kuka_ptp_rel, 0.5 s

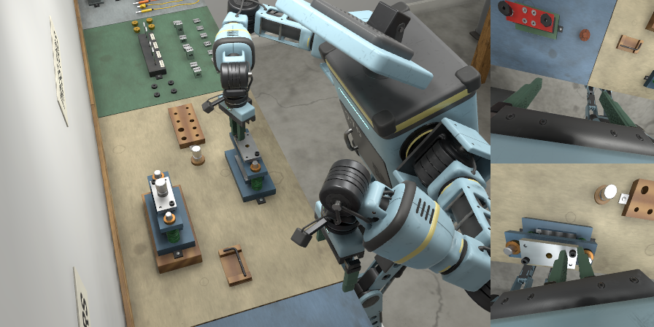R joints 117 50 -92 124 -85 90 -127, 395 -200 1017, 0 0 -100, 35 -94 0, 20. L joints 145 72 -93 109 112 -115 42, 376 398 1204, 0 0 -100, 0 -100 0, 110. Torso joints 459. Base. Camera 679 897 2060, -18 -67 -72, -95 30 -4

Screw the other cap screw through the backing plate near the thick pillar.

R: PTP_REL {A1 -0.68, A2 -0.21, A3 0.70, A4 -0.19, A5 -0.16, A6 0.68, A7 -35.75}
